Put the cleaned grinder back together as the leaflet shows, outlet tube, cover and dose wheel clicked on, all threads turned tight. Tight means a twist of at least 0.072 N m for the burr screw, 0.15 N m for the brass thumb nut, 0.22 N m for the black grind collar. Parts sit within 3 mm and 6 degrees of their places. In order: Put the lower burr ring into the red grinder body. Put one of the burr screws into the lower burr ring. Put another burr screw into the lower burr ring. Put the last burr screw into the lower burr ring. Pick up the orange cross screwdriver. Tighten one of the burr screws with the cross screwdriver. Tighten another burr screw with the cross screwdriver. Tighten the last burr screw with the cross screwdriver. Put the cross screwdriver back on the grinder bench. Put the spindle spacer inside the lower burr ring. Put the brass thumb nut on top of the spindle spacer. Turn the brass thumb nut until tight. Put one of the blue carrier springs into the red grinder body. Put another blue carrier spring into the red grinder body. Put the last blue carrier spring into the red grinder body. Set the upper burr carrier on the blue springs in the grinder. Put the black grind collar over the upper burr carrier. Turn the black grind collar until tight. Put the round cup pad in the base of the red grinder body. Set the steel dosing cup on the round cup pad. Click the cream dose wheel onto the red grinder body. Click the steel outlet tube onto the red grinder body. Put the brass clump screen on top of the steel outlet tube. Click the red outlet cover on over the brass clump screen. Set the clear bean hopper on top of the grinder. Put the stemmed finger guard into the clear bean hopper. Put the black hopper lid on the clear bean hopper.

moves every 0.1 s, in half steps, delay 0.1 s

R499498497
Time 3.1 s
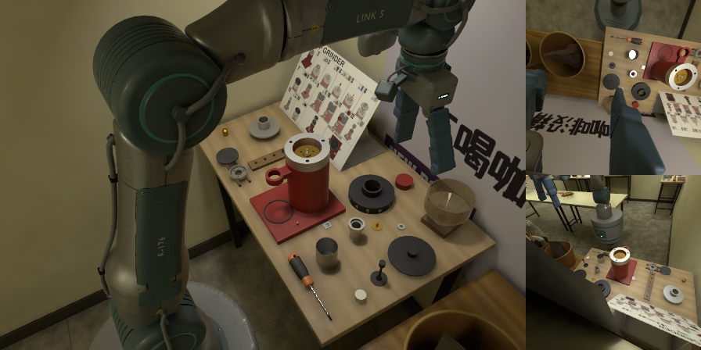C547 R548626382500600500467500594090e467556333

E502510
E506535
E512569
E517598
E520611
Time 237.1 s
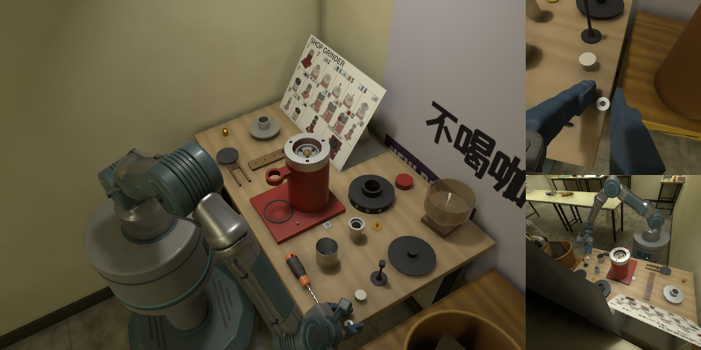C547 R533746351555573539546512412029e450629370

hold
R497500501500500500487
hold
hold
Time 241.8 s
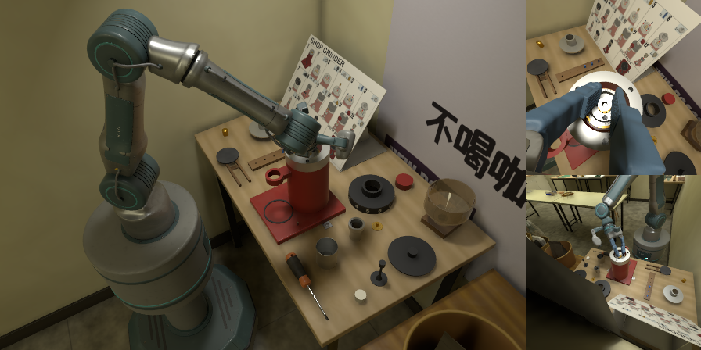C547 R512689454514574566596507472020e423591423

R499504503
R496504501
R496504501
R498504501
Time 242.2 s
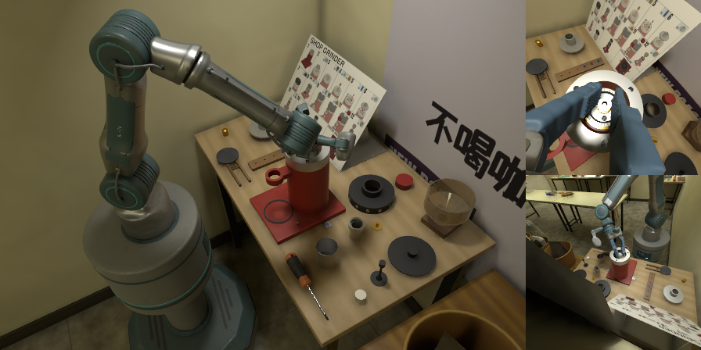C547 R513690454514574566596507472020e424592423

R498504501
hold
hold
hold
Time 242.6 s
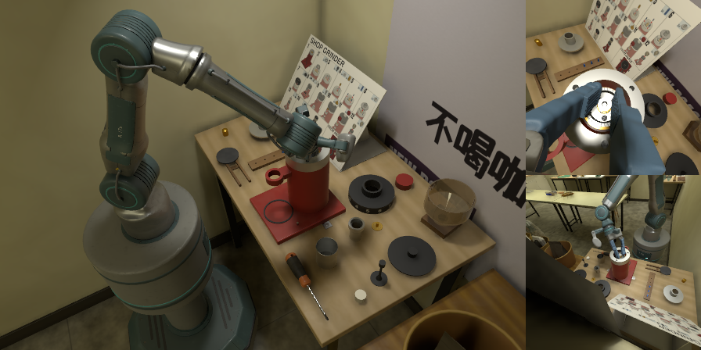C547 R513691454514574566596507472020e424592422

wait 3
R498498501500500500510
R498498501500500500504
hold
hold
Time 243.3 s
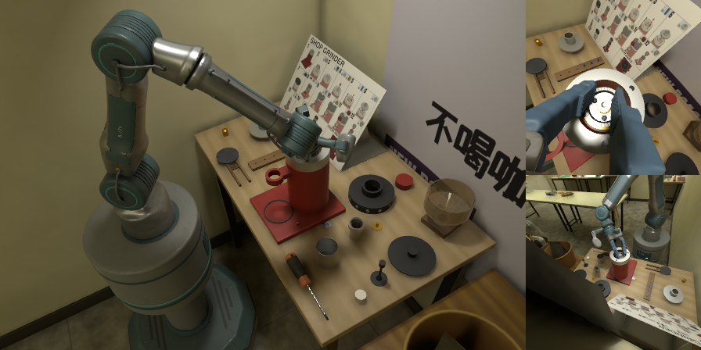C547 R513691454514574566596507472024e425592422

R500490500
R500480500
R498470501
R496464501
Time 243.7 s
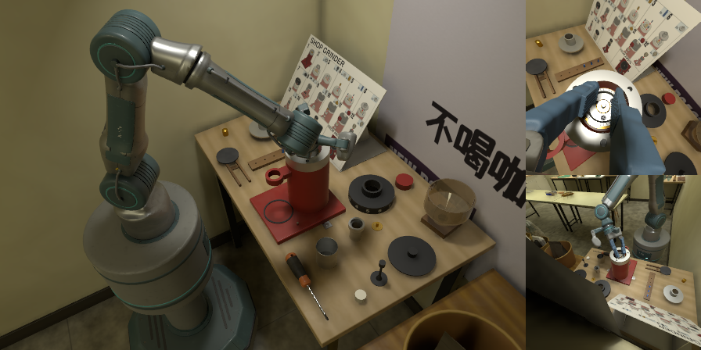C547 R513689454514574566596507472024e424592423

R496466501
R498476501
R498488501
hold
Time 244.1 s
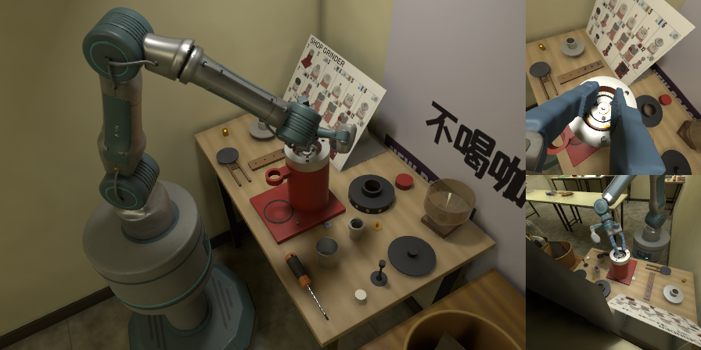C547 R513683454514574566596507472024e421591423

hold
R489490511498492501500
R476482522496482501500
R454480544494464500500
R433486561491446499500
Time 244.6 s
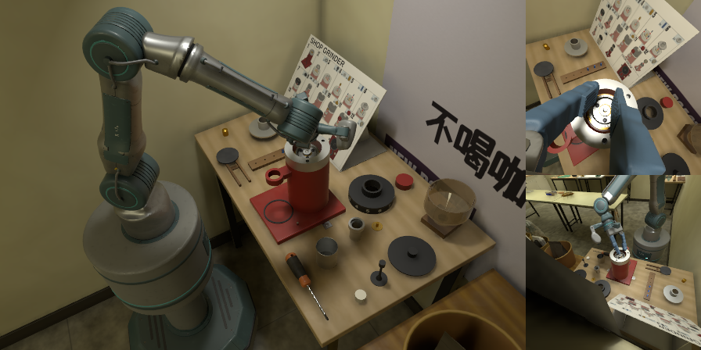C547 R511682455510575566597507477024e421590424

R421498573487430499500
R421512573486420498500
R424526568486414496500
R429534560487410494500
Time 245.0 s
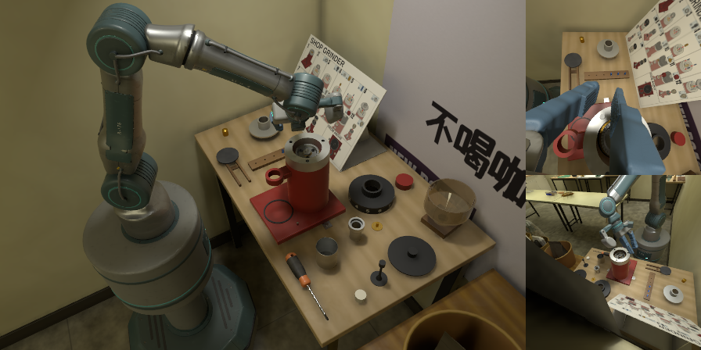C547 R497682468484580558598506519024e421591428

R430538556488408492500
R434540552489406490500
R439542550491406489500
R443542548492406486503
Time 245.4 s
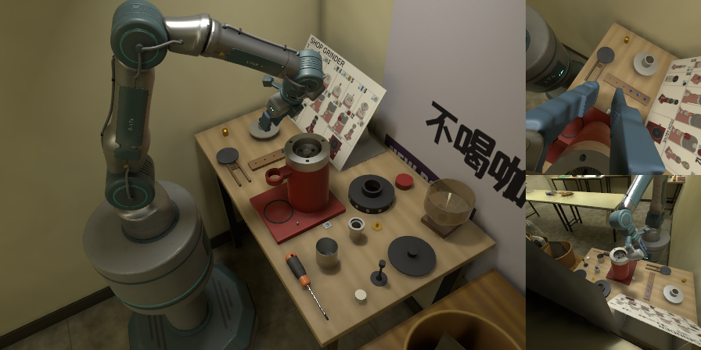C547 R482691481458587527561505579024e428594440

R446544545496406483500
R449544545498404483500
R452544543501404483500
R455544543504404483500
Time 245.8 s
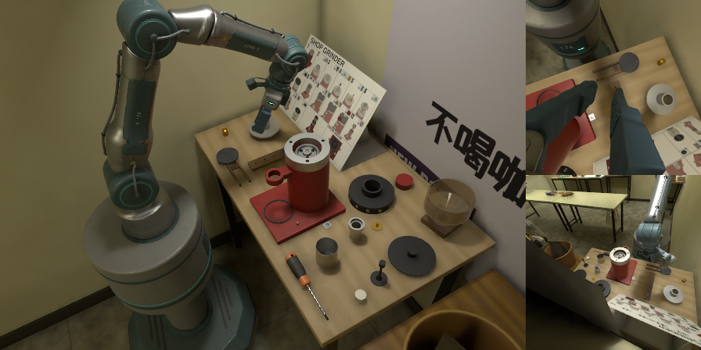C547 R473699489459591499509504600027e427595448

R455546543507404484500
R457546545509404486500
R456546549512406488500
R456546550515406491500
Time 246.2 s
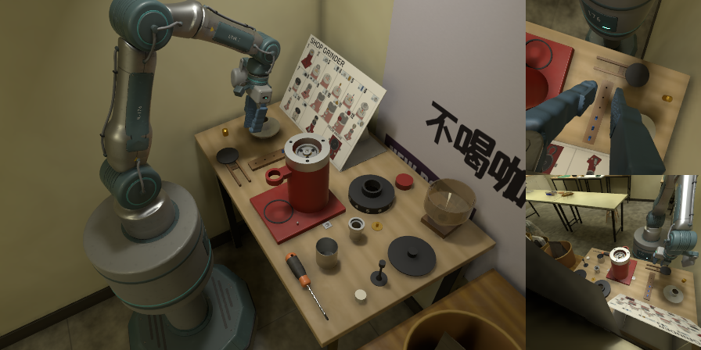C547 R465708498477595480445504583027e422595456

R454546550518406492500
R454548551518408494500
R452548554519410497500
R450548558517410500500
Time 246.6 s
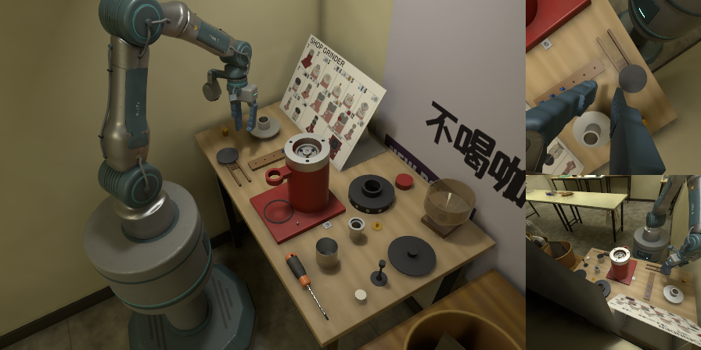C547 R456718509496598481405502532027e416595461

R446548561517412503500
R441550563516414504500
R441548564515422506500
R440544562512432508500
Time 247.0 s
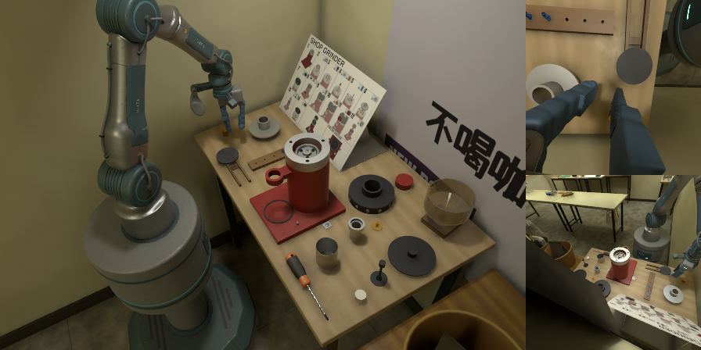C547 R445729521503600491404501471027e412596468

R449532554510450507500
R458522543509464505500
R474510526505480504500
R486502511503490503500
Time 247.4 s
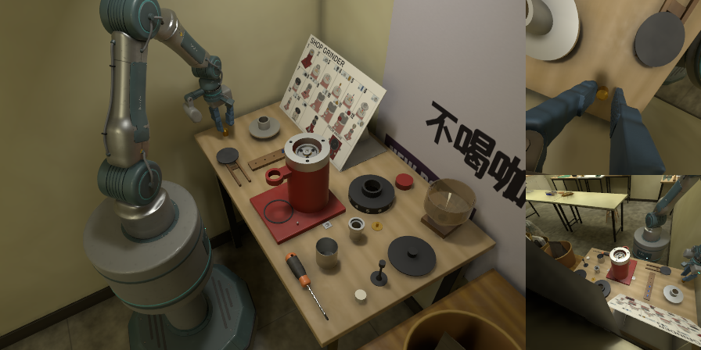C547 R434737533501600499424500435027e410600476

R495498503
R499496499501500501500
hold
hold
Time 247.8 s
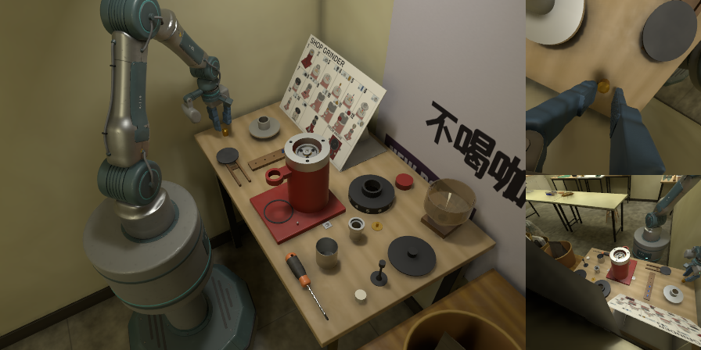C547 R433737534500600500426500433027e410600476

R499498499
hold
hold
R501498496
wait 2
